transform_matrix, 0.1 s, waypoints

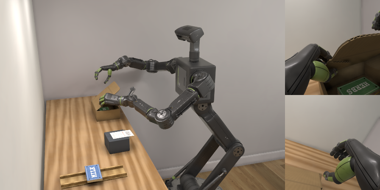R 585 -294 211, 48 30 -83, 87 -10 47, 47, tips 15 16 124, 21 77 125, 4 77 125, -12 78 122, -27 80 109. L 589 -106 113, 44 -68 -59, -79 1 -61, 3, tips 14 -40 123, 20 -56 124, 5 -59 126, -12 -60 122, -27 -56 109. Base. Camera 766 1897 840, -20 -93 -32, -98 22 -2
right matrix: -0.060 0.875 0.481 0.585 0.950 -0.097 0.296 -0.294 0.306 0.474 -0.825 0.211; gripper: 0.047; thumb: 0.015 0.016 0.124; index: 0.021 0.077 0.125; middle: 0.004 0.077 0.125; ring: -0.012 0.078 0.122; little: -0.027 0.080 0.109
left matrix: -0.419 -0.794 0.440 0.589 -0.735 0.013 -0.678 -0.106 0.532 -0.608 -0.589 0.113; gripper: 0.003; thumb: 0.014 -0.040 0.123; index: 0.020 -0.056 0.124; middle: 0.005 -0.059 0.126; ring: -0.012 -0.060 0.122; little: -0.027 -0.056 0.109
base: 0.000 0.000 0.000

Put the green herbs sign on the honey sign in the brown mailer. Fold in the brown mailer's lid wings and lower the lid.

right matrix: -0.064 0.898 0.435 0.562 0.959 -0.065 0.275 -0.224 0.275 0.435 -0.857 0.222; gripper: 0.048; index: 0.021 0.078 0.125; middle: 0.004 0.078 0.125; little: -0.028 0.081 0.109
left matrix: -0.404 -0.810 0.424 0.589 -0.733 0.009 -0.681 -0.107 0.548 -0.586 -0.597 0.105; gripper: 0.001; thumb: 0.022 -0.070 0.107; index: 0.020 -0.050 0.121; middle: 0.004 -0.046 0.120; ring: -0.012 -0.051 0.119
